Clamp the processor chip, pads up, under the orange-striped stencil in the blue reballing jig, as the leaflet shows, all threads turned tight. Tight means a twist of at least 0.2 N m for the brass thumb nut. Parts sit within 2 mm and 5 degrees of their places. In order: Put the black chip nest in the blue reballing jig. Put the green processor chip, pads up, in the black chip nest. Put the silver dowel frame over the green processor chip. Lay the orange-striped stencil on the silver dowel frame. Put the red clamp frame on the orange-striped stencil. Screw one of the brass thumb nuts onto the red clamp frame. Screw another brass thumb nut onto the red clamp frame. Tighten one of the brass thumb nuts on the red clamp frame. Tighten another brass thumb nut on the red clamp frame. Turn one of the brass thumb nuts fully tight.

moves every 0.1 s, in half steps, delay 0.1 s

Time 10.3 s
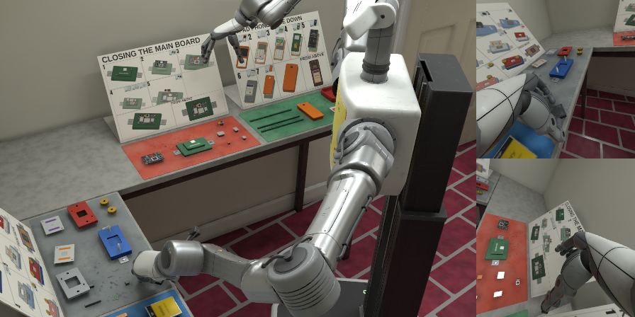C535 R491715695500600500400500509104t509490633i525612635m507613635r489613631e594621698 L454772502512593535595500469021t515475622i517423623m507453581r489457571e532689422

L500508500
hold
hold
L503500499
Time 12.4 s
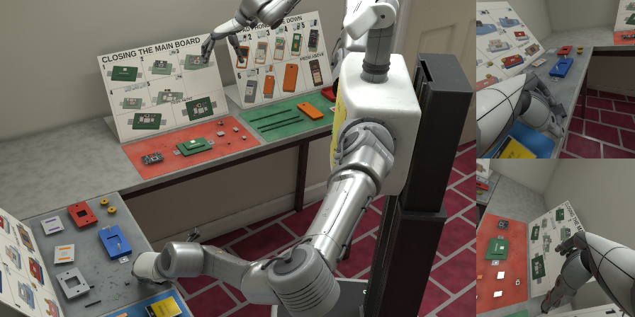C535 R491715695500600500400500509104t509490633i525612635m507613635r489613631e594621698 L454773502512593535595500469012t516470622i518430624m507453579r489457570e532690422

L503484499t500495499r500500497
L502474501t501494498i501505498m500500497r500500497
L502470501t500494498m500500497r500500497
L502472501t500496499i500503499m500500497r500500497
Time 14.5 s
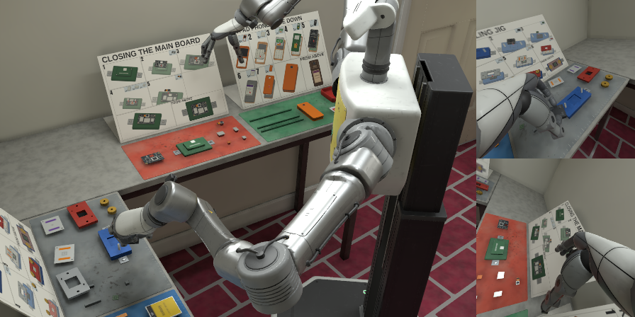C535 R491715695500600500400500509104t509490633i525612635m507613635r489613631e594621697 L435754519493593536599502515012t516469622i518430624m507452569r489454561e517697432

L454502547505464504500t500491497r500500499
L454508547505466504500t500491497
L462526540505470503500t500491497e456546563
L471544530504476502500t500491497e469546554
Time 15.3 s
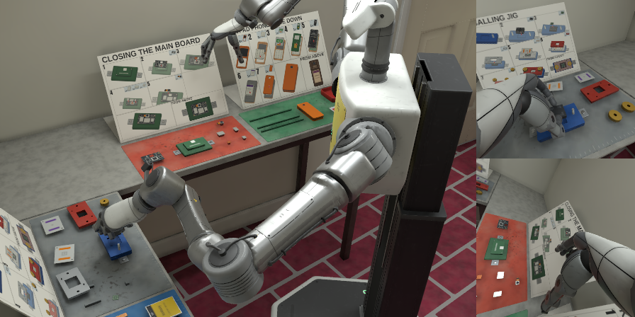C535 R491715696500600500400500509104t509490633i525612635m507613635r489613631e594621698 L421763533477591534587504550012t516469622i518430624m507452568r489454560e502716452

L503508499t500496499m500500502r500500502
L503504499t500496499m500500503r500501503
L501502498t500496499
Lt500496499i501504498m500501502r500501502
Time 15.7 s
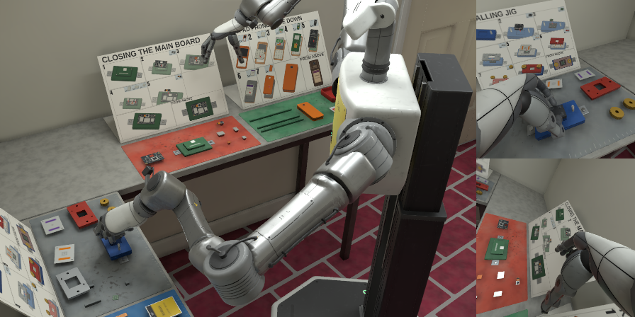C535 R491715696500600500400500509104t509490633i525612635m507613635r489613631e594621697 L421765533476591534587504550012t516469623i518430624m507452570r489454562e502716452

hold
L503498499
hold
hold
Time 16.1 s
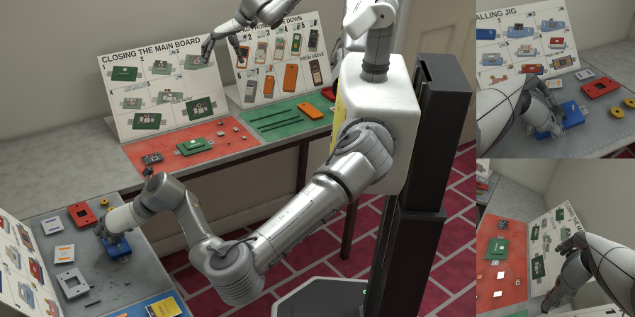C535 R491715696500600500400500509104t509490633i525612635m507613635r489613631e594621697 L421765533476591534587504550012t516469623i518430624m507453572r489455564e502716453

hold
hold
hold
L502498496
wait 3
L503502499502498501500
L502506496505498503500
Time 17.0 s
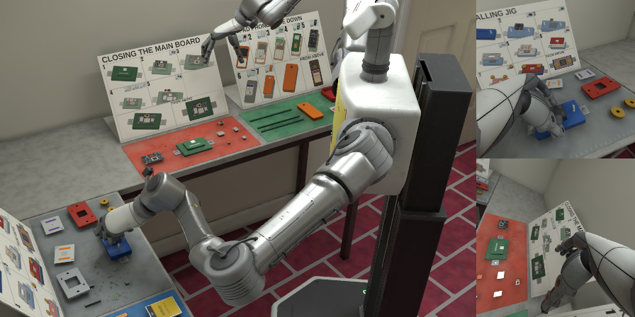C535 R491715696500600500400500509104t509490633i525612635m507613635r489613631e594621697 L421765533476591534587504550012t516469623i518430624m507453572r489455564e502716452

L502508496507498503500
L503508495509498504500
L502508496509498504500
L502510496507498503500
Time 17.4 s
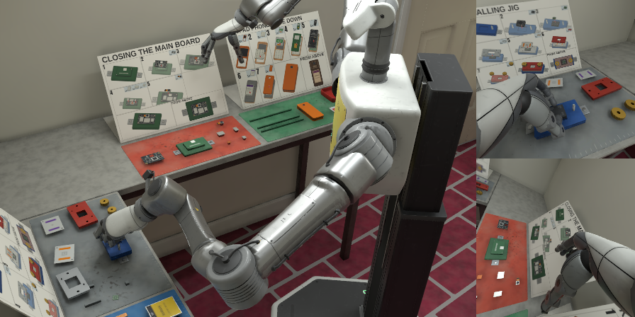C535 R491715696500600500400500509104t509490633i525612635m507613635r489613631e594621697 L421767533474589538586503551012t516469623i518430624m507453572r489455564e504719451

L501508498
L501510498
L501508498502500501500
hold
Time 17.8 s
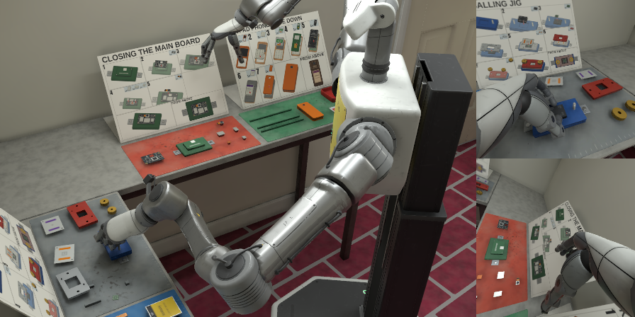C535 R491715696500600500400500509104t509490633i525612635m507613635r489613631e594621697 L421769532473587541586503552012t516469623i518430624m507453572r489455564e506721451

L502502496t500495498i500505498
Lt500494498i500506498m500499499r500500499
Lt500493498m500499498r500499498
Lt500492498i501507498
Lt500491498i501508497m500500498r500499498
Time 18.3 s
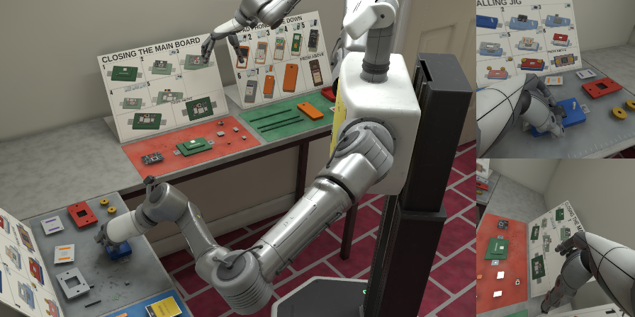C535 R491715696500600500400500509104t509490633i525612635m507613635r489613631e594621698 L420770532472587541586503552012t516469622i518430624m507452570r489454562e506721451

L501498498t500491498m500500498
Lt500491498
Lt500491497r500500499
Lt500491497
Lt500491497
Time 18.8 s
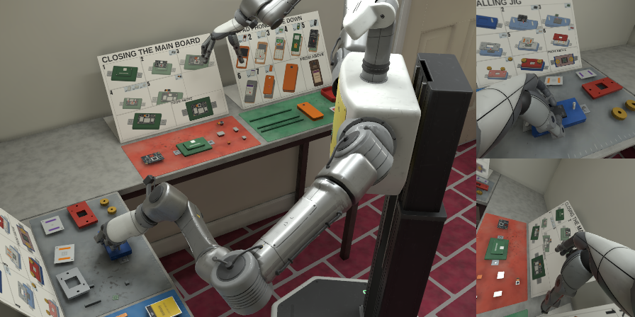C535 R491715696500600500400500509104t509490633i525612635m507613635r489613631e594621697 L420769532473587541586503552012t516469622i518430624m507452568r489454560e506721451

Lt500491497
Lt500491497
Lt500491498
Lt500494498i501506498
Lt500498500i500502500
Lt500501500i500499500
hold
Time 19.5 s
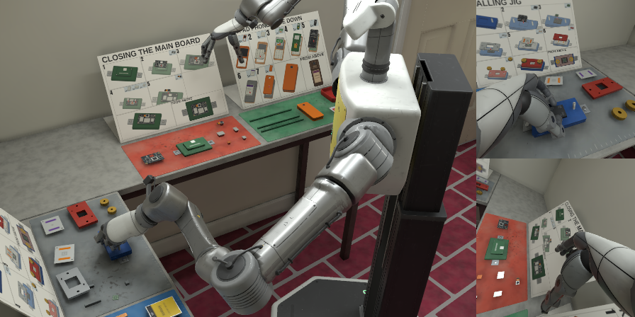C535 R491715696500600500400500509104t509490633i525612635m507613635r489613631e594621697 L420769532472587541586503552012t516470623i518430624m507452568r489454560e506721451

Lt500501500i500498500
Lt500502500i500498500
Lt499504500i499496500
Lt499506500i499494500m500501504r500501504
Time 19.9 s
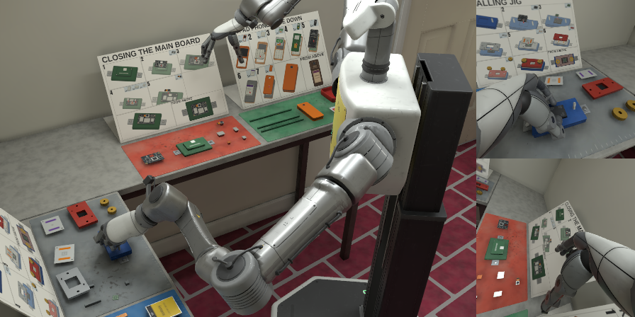C535 R491715696500600500400500509104t509490633i525612635m507613635r489613631e594621697 L420770532472587541586503552016t516472622i518428624m507452568r489454560e506721451

Lt499504500m500501506r500501506
Lm500500506r500501506
Lm500500507r500501506
L503500499m500500506r500501505
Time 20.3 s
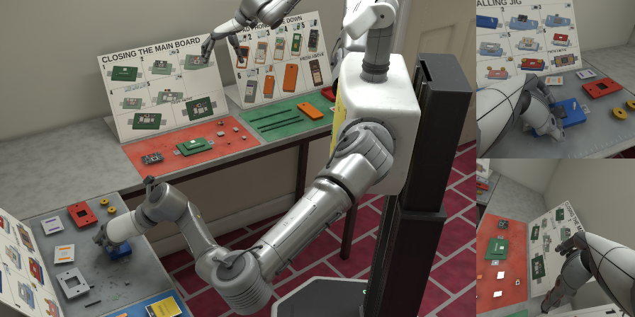C535 R491715696500600500400500509104t509490633i525612635m507613635r489613631e594621697 L420770532472587541586503552022t515476622i517423624m507452574r489455566e506721451

Lr500501504
L503496499m500500502
L503490499r500501503
L500478500
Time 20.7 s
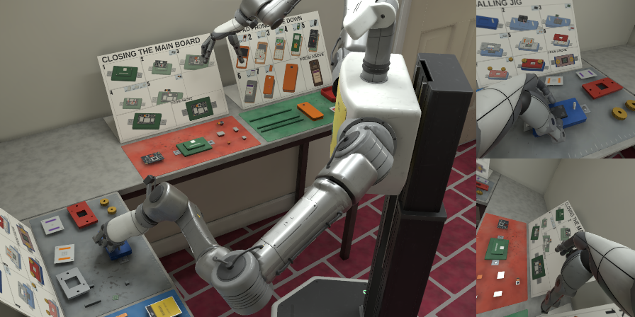C535 R491715695500600500400500509104t509490633i525612635m507613635r489613631e594621697 L421769532472587541586503552022t515476622i517423624m507453580r489456571e506721451

L501464498
L503442493498502499500r500500499
L509430480495506497500t500498500i500503500e494448480
L514438451486512496500t501495500i501506500e508430459
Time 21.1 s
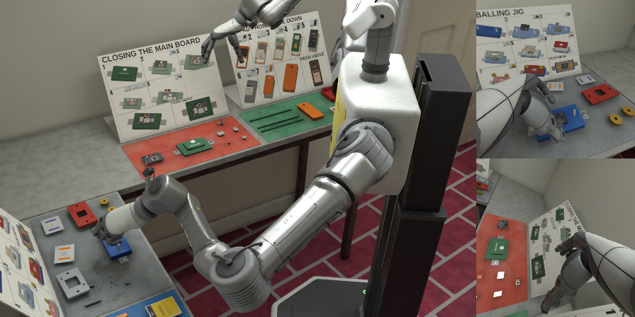C535 R491715696500600500400500509104t509490633i525612635m507613635r489613631e594621697 L421758531474588540586503550021t515476622i517423624m507453580r489457571e505715448

L520460423481518493500t501495500
L523480407477522492500t501495500i501506500
L526496406477524492500t500498500i500501500
L526504406478526490500t500496499i500504499
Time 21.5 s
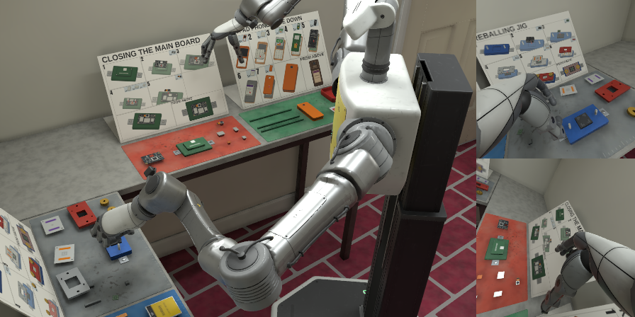C535 R491715695500600500400500509104t509490633i525612635m507613635r489613631e594621697 L425754516481593531592505539013t516470622i518430624m507453580r489457571e510704439

L526508406479526488500t500498500i500502500e544440457
L525512403479526488500t500498499i500502499e544440461
L522520409481524489500t500496499i501505498m500500499r500499498
L519532425484520491500t500499500i500501500m500500501r500499500
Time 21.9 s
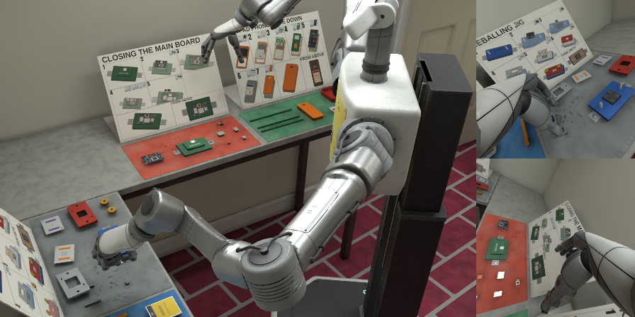C535 R491715695500600500400500509104t509490633i525612635m507613635r489613631e594621697 L430757494494598517598502518008t517467622i518432623m507453579r489457571e522690428

L515542448488514492500i500499501m500500501r500500501
L509540471
L504532491
L502520501500500500500
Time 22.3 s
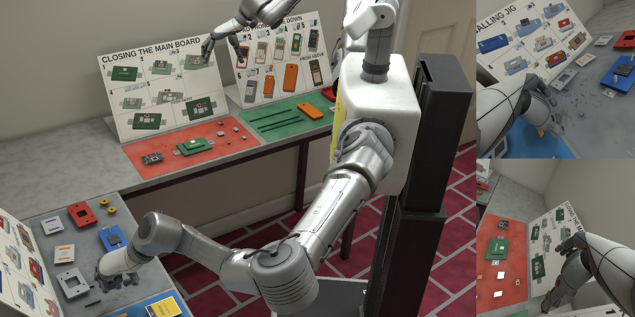C535 R491715695500600500400500509104t509490633i525612635m507613635r489613631e594621697 L432764486499599512599500512008t517467622i518432624m507453580r489457572e524690427

L502512501
hold
L502502501
L502500501
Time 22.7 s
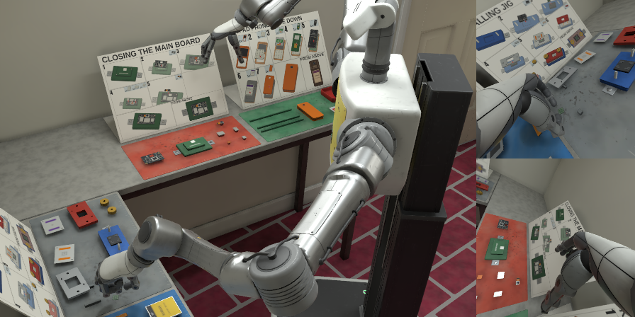C535 R491715695500600500400500509104t509490633i525612635m507613635r489613631e594621697 L432767486499599512599500512008t517467622i518431624m507453580r489457572e524693427

hold
hold
L494508499
L487520499
L487528500500502500500
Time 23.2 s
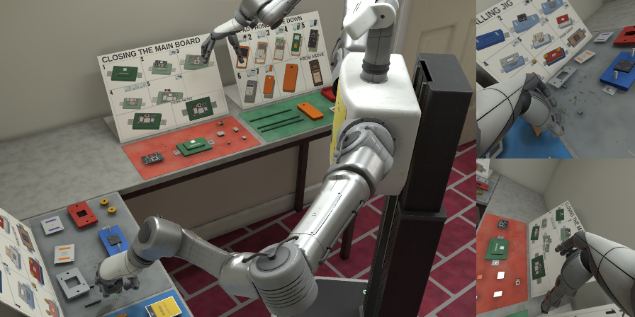C535 R491715695500600500400500509104t509490633i525612635m507613635r489613631e594621697 L432768486499599512599500512008t517467622i518431624m507453580r489457572e524693427

L489526499
L496520498
L500514500
L502508501
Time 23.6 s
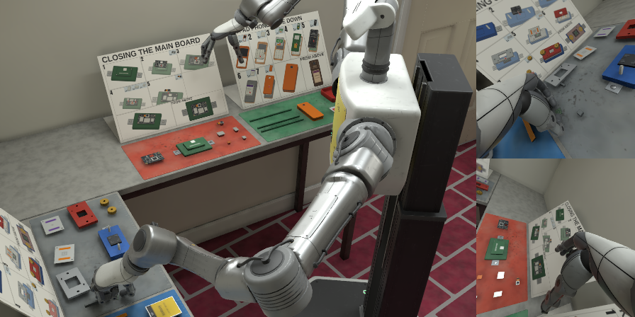C535 R491715695500600500400500509104t509490633i525612635m507613635r489613631e594621697 L429774486499599512599499511008t517467622i518431624m507453580r489457572e522697429

L503506499
hold
L503502499
Lt500499500i500501500
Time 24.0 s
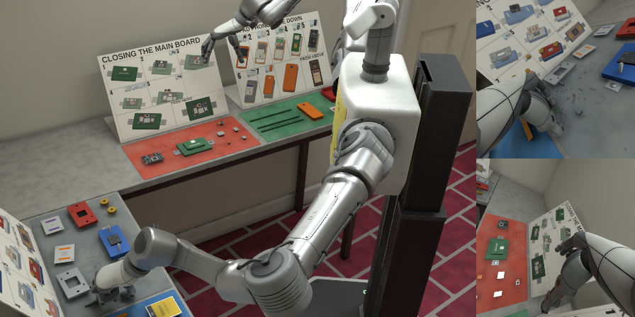C535 R491715695500600500400500509104t509490633i525612635m507613635r489613631e594621697 L429775486499599512599500511008t517467622i518432623m507453580r489457572e522698429

Lt501496500i500505500
hold
Lt501495500
Lt501496500i501504500
Lt501496500i501504500
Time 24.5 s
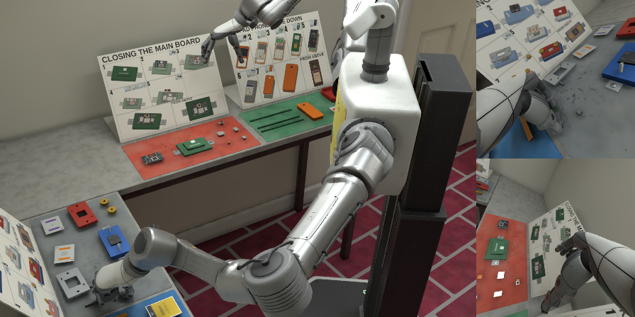C535 R491715695500600500400500509104t509490633i525612635m507613635r489613631e594621697 L429775486499599512599500511002t518462622i519435623m507453580r489457572e522698429

Lt501496500i501504500
Lt500498499i500502499m500500499r500500499
Lt500496498i500503498m500500497r500500497
L503498499m500500496
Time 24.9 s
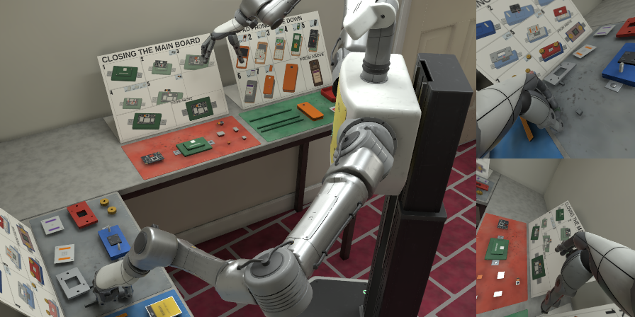C535 R491715695500600500400500509104t509490633i525612635m507613635r489613631e594621697 L429775486499599512599500511000t518461622i519436623m507453579r489457570e522698429

L503492499t500495499i500505499r500500497
L503486499m500500497r500500497
L502482501m500500497r500500497
L502476501
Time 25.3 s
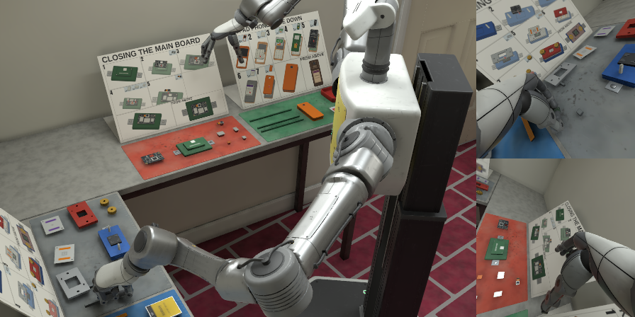C535 R491715695500600500400500509104t509490633i525612635m507613635r489613631e594621697 L429773486499599512599500511000t518461623i519436624m507453575r489457567e522697429

L502472501m500500497r500499498
L502470501e496478500
L500472500
L501480498
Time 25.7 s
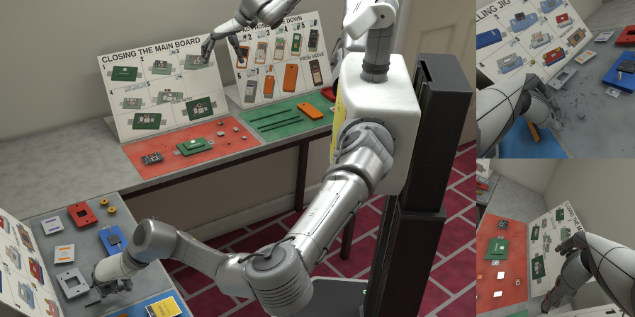C535 R491715695500600500400500509104t509490633i525612635m507613635r489613631e594621697 L429768486499599512599500511000t518461623i519436624m507453572r489456565e522694428

hold
hold
L502498501
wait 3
L502482501
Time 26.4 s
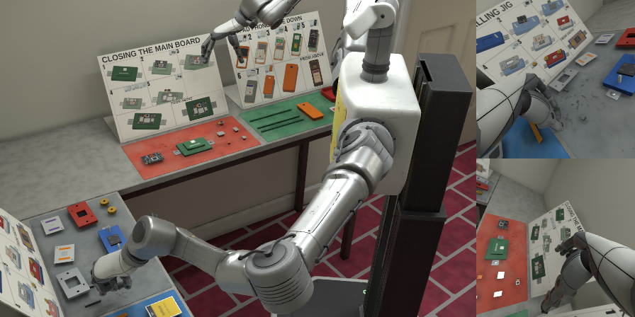C535 R491715695500600500400500509104t509490633i525612635m507613635r489613631e594621698 L429766486499599512599499511000t518461623i519436624m507453572r489456565e522692428

L502464505500498500500
L497450531499490502500
L489450561497482501500
L485460590497474501500
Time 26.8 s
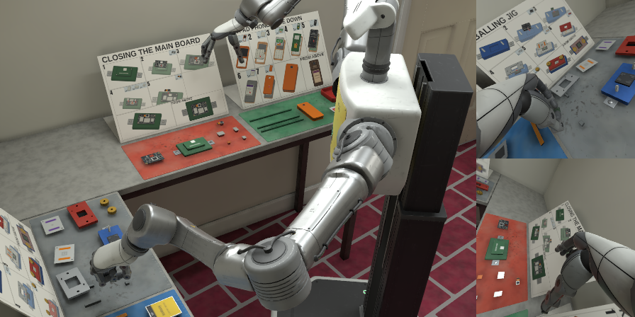C535 R491715695500600500400500509104t509490633i525612635m507613635r489613631e594621698 L429759490498599512599500516000t518461623i519436624m507453572r489456564e521690428

L481472604496470500500e416526567
L481482612496468500500e406528584
L480486614497468503500e407532596
L481496612497468503500e415538604
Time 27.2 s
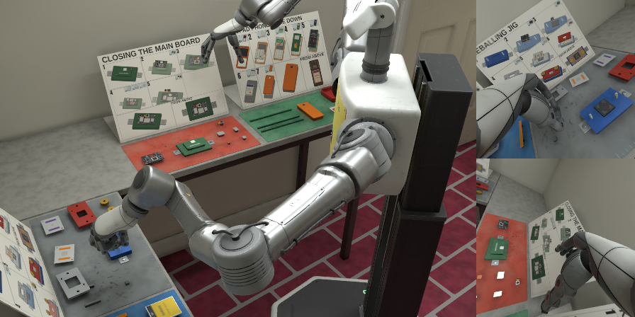C535 R491715695500600500400500509104t509490633i525612635m507613635r489613631e594621697 L424754514495599509592501539000t518461623i519436624m507453572r489456564e502696445

L483508609497468503500e420536613
L487536586497474501500
L492556556499484502500
L497558525499492502500
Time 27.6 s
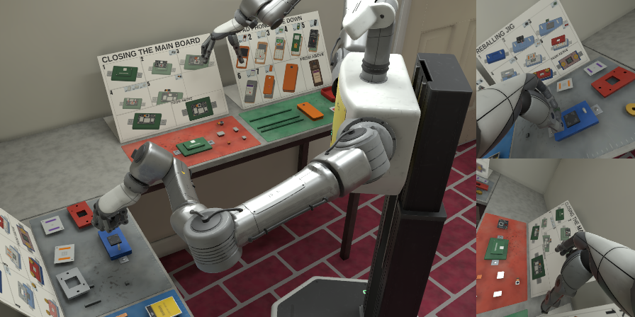C535 R491715696500600500400500509104t509490633i525612635m507613635r489613631e594621697 L421760532492600506584503555000t518461623i519436624m507453572r489456564e490705464

L501544507
L503526499
L503514497
L503508499
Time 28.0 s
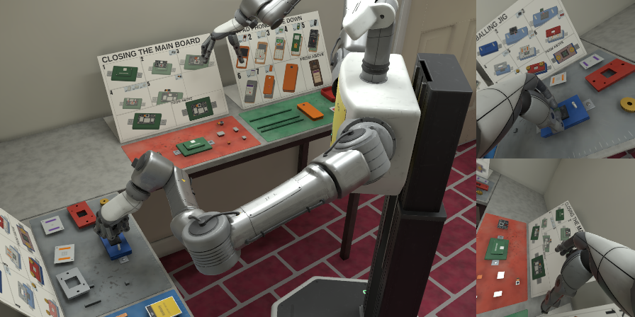C535 R491715696500600500400500509104t509490633i525612635m507613635r489613631e594621697 L421767533492599506583504556000t518461623i519436624m507453572r489456564e490709466

L501506498
L501502498
hold
hold
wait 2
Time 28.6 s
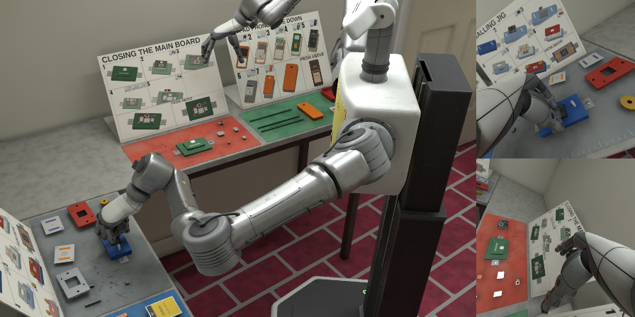C535 R491715696500600500400500509104t509490633i525612635m507613635r489613631e594621697 L421768533492599506583504556000t518461623i519436624m507453572r489456564e491710466

L503500499
L503504499497500501500
L503506499
L501506498497500501500
L501504498
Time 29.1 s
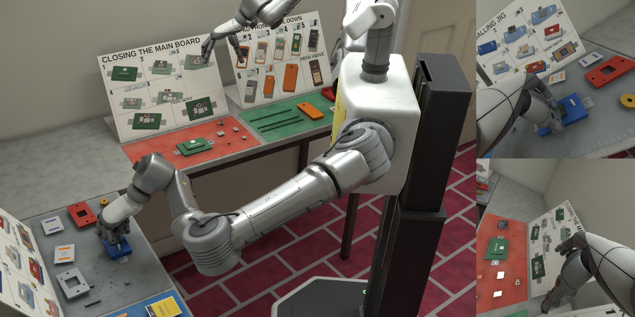C535 R491715696500600500400500509104t509490633i525612635m507613635r489613631e594621697 L421769533491600504583505555000t518461623i519436624m507453572r489456564e490710467

L503502499
L503502499
hold
hold
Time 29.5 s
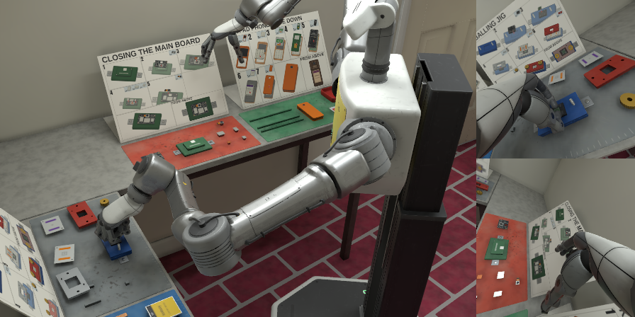C535 R491715696500600500400500509104t509490633i525612635m507613635r489613631e594621697 L421769533491599504583505555000t518461623i519436624m507453572r489456564e490710467

Lt500498499i501503498
Lt500500501i500501500
Lt500501500i500499500
hold
